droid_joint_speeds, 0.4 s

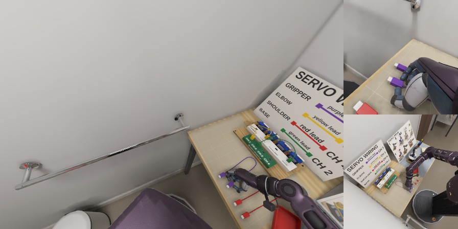R joints 42 46 -74 97 97 -50 -33, 360 -63 818, -37 16 -91, 32 95 3, 9, tips 15 24 90, 15 55 92, 5 36 62, -8 34 56, -17 33 50. Torso joints 716. Base. Camera 107 49 1431, 46 43 -78, 67 -74 0

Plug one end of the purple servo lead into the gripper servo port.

[0.00, 0.00, 0.00, 0.00, 0.00, 0.00, 0.00, 0.96, 0.000, -0.002, -0.004, 0.001, -0.005, -0.004, 0.000, 0.000, -0.003, 0.000, 0.000, -0.003, 0.000, 0.000, 0.000, 0.000, 0.000, 0.000, 0.000]
